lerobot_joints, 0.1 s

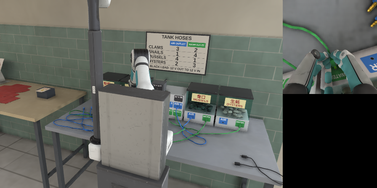R joints -29 45 87 -11 36 21, 652 296 38, 24 1 -97, 93 28 23, 12, tips 0 -12 145, 13 -2 145, 12 11 147, -12 7 145, -6 -3 143. Torso joints 619. Base. Camera -824 -307 751, 88 34 -34, 37 -93 2
{"j1.pos": -28.9, "j2.pos": 45.4, "j3.pos": 86.8, "j4.pos": -11.0, "j5.pos": 35.7, "j6.pos": 21.1, "grip.pos": 8, "thumb_x.pos": 0.0, "thumb_y.pos": -11.8, "thumb_z.pos": 145.1, "index_x.pos": 12.8, "index_y.pos": -2.4, "index_z.pos": 145.4, "middle_x.pos": 12.4, "middle_y.pos": 10.9, "middle_z.pos": 146.6, "ring_x.pos": -12.2, "ring_y.pos": 7.0, "ring_z.pos": 145.4, "little_x.pos": -6.1, "little_y.pos": -3.2, "little_z.pos": 142.9, "t1.pos": 619.4, "forward.pos": 0.0, "left.pos": 0.0, "turn_left.pos": 0.0}

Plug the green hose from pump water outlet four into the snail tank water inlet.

{"j1.pos": -28.8, "j2.pos": 45.4, "j3.pos": 86.5, "j4.pos": -11.3, "j5.pos": 35.4, "j6.pos": 21.3, "grip.pos": 0, "thumb_x.pos": 0.0, "thumb_y.pos": -3.4, "thumb_z.pos": 139.9, "index_x.pos": -1.6, "index_y.pos": 0.9, "index_z.pos": 137.0, "middle_x.pos": -0.8, "middle_y.pos": -0.4, "middle_z.pos": 137.2, "ring_x.pos": 0.9, "ring_y.pos": -1.2, "ring_z.pos": 137.1, "little_x.pos": 2.0, "little_y.pos": 0.9, "little_z.pos": 137.6, "t1.pos": 619.4, "forward.pos": 0.0, "left.pos": 0.0, "turn_left.pos": 0.0}
